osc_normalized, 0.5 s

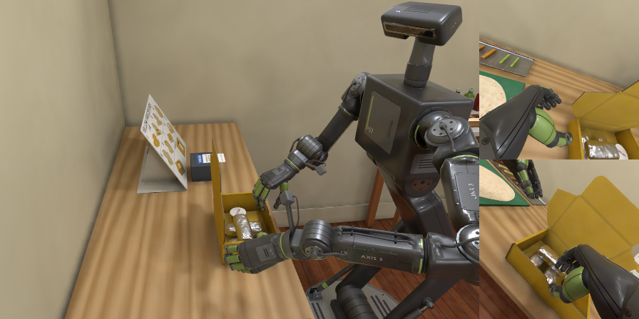R 430 16 911, 16 4 -99, 95 26 17, 33, tips 16 23 124, 21 71 125, 4 71 125, -13 71 122, -28 74 109. L 554 238 961, 14 -82 -56, -94 -28 18, 64, tips 15 -7 125, 21 -86 126, 4 -86 125, -12 -86 122, -27 -88 109. Base. Camera 686 914 1565, -15 -87 -47, -99 16 2

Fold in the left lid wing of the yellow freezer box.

[0.000, -0.002, 0.001, 0.000, 0.000, 0.000, 0.31, 0.000, 0.000, 0.000, 0.000, 0.000, 0.000, 0.000, 0.000, 0.000, 0.000, 0.000, 0.000, 0.000, 0.000, 0.000, 0.177, 0.102, -0.034, -0.224, 0.005, 0.095, -0.34, 0.000, 0.000, 0.000, 0.000, 0.000, 0.000, 0.000, 0.000, 0.000, 0.000, 0.000, 0.000, 0.000, 0.000, 0.000, 0.000, 0.000, 0.000]
